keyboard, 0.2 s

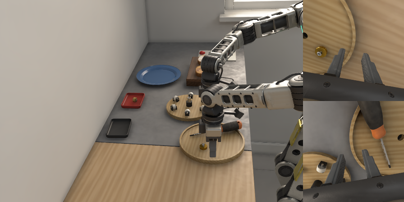R 175 762 1190, 0 100 0, -11 0 -99, 35. L 150 762 958, 0 100 0, -11 0 -99, 35. Base. Camera 1686, -4 50 86, 100 7 0

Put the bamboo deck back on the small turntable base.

R> f20 w1 x7 L> d2 f19 w2 x7
